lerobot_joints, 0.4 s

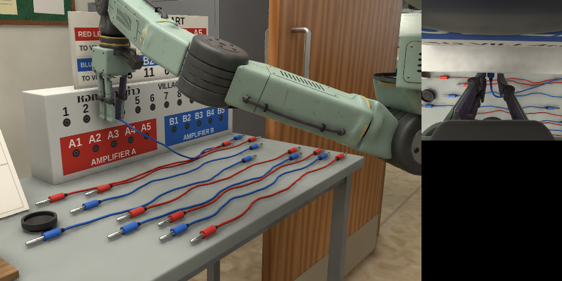R joints -53 108 76 67 -100 -103 -18, 818 174 147, 11 0 -99, 1 -100 0, 22. Torso joints 547. Base. Camera 30 767 324, 62 -74 -25, -77 -64 -1
{"j1.pos": -52.6, "j2.pos": 108.0, "j3.pos": 76.1, "j4.pos": 67.1, "j5.pos": -99.8, "j6.pos": -103.2, "j7.pos": -18.4, "grip.pos": 19, "t1.pos": 547.2, "forward.pos": 0.0, "left.pos": 0.0, "turn_left.pos": 0.0}

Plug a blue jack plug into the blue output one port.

{"j1.pos": -55.0, "j2.pos": 109.2, "j3.pos": 72.0, "j4.pos": 74.5, "j5.pos": -102.7, "j6.pos": -105.5, "j7.pos": -18.2, "grip.pos": 32, "t1.pos": 547.6, "forward.pos": 0.0, "left.pos": 0.1, "turn_left.pos": 0.0}
